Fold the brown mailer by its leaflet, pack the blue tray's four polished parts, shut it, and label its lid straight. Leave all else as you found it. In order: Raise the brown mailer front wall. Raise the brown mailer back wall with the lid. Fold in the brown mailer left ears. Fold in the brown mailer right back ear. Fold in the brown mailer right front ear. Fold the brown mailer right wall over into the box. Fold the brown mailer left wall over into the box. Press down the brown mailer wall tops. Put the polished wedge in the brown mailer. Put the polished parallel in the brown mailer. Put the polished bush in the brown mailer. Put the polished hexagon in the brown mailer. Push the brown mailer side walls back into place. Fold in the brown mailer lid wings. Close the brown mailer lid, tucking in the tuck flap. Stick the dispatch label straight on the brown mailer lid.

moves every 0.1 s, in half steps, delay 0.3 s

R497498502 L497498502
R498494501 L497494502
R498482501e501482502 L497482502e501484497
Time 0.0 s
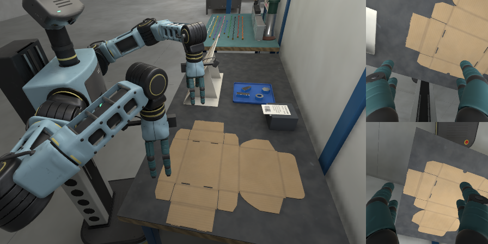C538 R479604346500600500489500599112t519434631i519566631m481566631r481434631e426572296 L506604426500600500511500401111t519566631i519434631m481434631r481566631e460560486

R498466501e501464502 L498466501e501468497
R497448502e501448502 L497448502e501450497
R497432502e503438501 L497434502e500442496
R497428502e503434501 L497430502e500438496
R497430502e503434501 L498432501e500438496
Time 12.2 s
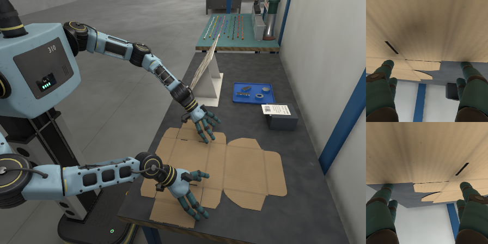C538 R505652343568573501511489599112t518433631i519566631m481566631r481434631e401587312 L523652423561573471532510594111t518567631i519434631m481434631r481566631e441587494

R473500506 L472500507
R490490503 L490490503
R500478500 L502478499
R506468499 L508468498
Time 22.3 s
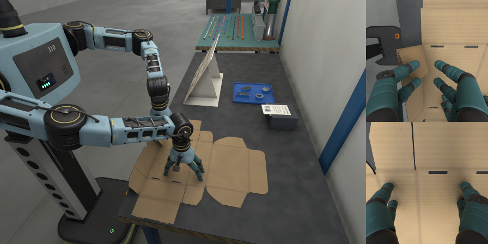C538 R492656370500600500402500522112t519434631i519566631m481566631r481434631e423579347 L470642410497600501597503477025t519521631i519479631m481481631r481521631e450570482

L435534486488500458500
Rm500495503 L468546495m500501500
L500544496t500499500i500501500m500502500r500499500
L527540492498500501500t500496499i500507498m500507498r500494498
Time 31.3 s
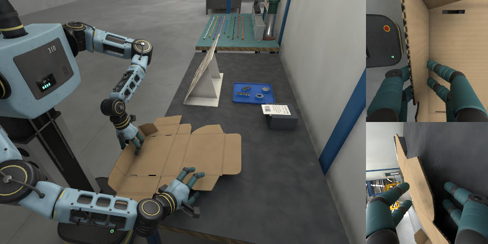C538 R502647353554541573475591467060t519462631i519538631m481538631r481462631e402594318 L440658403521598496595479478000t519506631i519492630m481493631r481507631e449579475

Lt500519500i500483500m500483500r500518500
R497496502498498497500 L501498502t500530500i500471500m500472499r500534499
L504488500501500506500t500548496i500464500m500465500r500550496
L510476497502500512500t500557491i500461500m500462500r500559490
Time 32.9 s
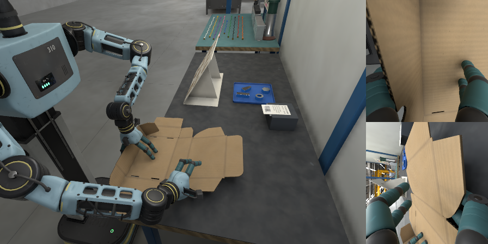C538 R501644360549541577501588452060t519462631i519538631m481541631r481462631e403594319 L444659398515599497596484479111t519568630i519434631m481433631r481569630e449579470

R412480524475436427500i500497500m500494500 Lt498495503r500493503
R408494520477434426500m500493500 L500518500t498494503m500499500r500492504
R406512516480436427500i500495501m500492500 Lr500491504
R408532515481438430500i500494501m500491500e466516489 L500518500502504512500t498493503
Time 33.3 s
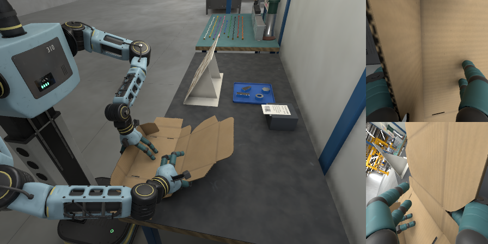C538 R490638363539540583544571445063t519462631i519541631m481542631r481462631e396594313 L445660398519598496596481480111t520569630i519434631m481435631r481570629e448579470

R420546513482448435500 Lt497493503r500490504
R434556509484458438500i500496500m500491499 Lt497492503r500489504
R450560510486468442500m500491499
R463562512489474447500m500490499 Lt498492503r500489504
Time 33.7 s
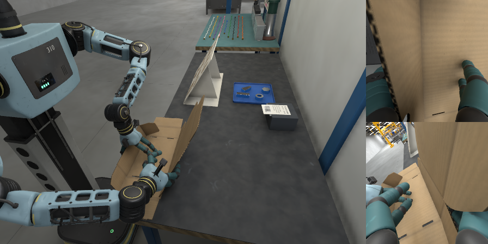C538 R476639365526538589583538460061t519462631i519539631m481541631r481462631e389596310 L445660397519598496596480480111t519569630i519434631m481434631r481569630e448579470

R478556510493482463500 Lt498492503r500488504
R486550508i500499500m500490500
R491536505m500489500 Lt498491502r500488504
R493526504i500499500 Lt497491502r500488504
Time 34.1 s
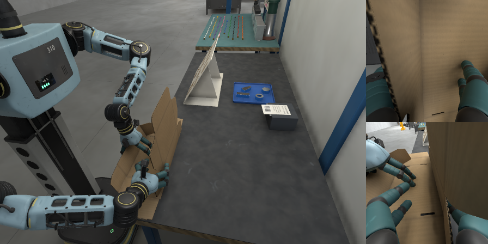C538 R467647367521538590597504476058t519462631i519536631m481540631r481462631e385600310 L445660398520598496596480481111t519568631i519434631m481434631r481568630e448579469

R493516504i500499500 Lt497491502r500488504
Rm500487499 Lt497492503r500488504
Li500500499r500488504
Lr500487504
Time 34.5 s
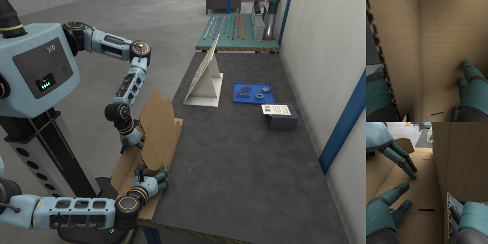C538 R466652367520538590598494481060t519462631i519538631m481541631r481462631e385602312 L445660397520598496596480480111t519566630i519434631m481434631r481567630e448579469

Rm500486499 L497516502t498492504r500487505
Rr500500501 L497502502
Rm500485499 L496478500i500499500
L497436499
Ri500498500m500485499 L497392502501502511500i500500501
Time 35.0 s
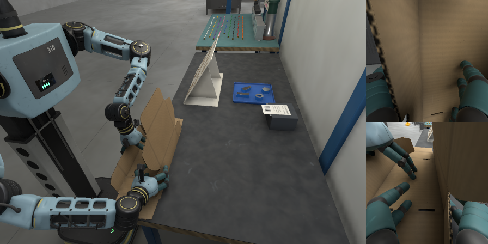C538 R466652367520538590598494481060t519462631i519538631m481540631r481462631e385602312 L445660398519598496596480481111t518566631i519434631m481434631r481567630e449579470

L503360514498494505500t500502499r500501499
Rr500502500 L510356531497482502500t502506497r500508497
L528388567490456499500t502507497r500510496
R495512503500500500500r500504500 L546428603485430497500e489464623
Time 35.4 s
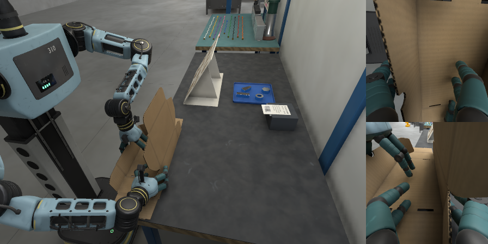C538 R466652367520537591598495481060t519462631i519538631m481539631r481460631e385602312 L445652397515599497597484479109t517559634i519433631m481434631r481556635e450576471

Rr500505500 L559460630479410496500e471478649
Rr500506500 L565476645476400495500
L565480649475396493500
Rr500507500 L567482648475396493500
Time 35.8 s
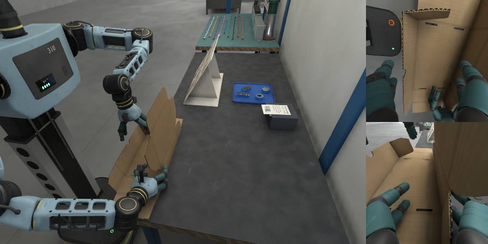C538 R466652367520537591598495481060t519462631i519538631m481538631r481459631e385602312 L449634405516599495599484498111t518565631i519434631m481434631r481564632e451567483

Rr500508499 L571488646475396493500
L579496641475398493500
Rr500509499 L599510628476406495500
Rm500488499 L615528612478418494500
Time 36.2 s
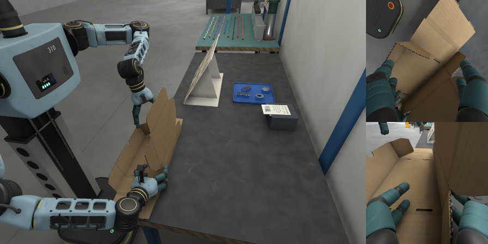C538 R466652367519537591598495481060t519462631i519538631m481538631r481459631e385602312 L459630427523597492585484551111t519566631i519434631m481434631r481566631e442566507

Rr500510500 L631544590481430495500
R497510502r500510500 L636556571484442495500e503512496
Ri500498499 L629562542488458495500e524518473
Rr500511500 L614564514491474496500e540524452
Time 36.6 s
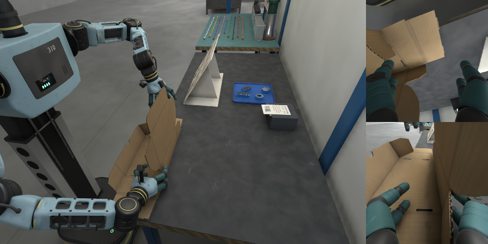C538 R466652368520537591598495481060t519462631i519538631m481538631r481459631e385602312 L474631447529595492547492588111t519566631i519434631m481434631r481566631e431565522

L582560482
Ri500498500 L552552457
Rr500511500 L520538445
L498526444501500497500
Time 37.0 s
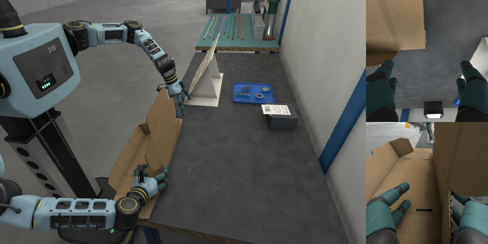C538 R466652368519537591598495481060t519462631i519538631m481537631r481460631e385602312 L494640456532594493522499598111t519566631i519434631m481434631r481566631e433568519

L491514459
Rm500489499
L496502489
hold
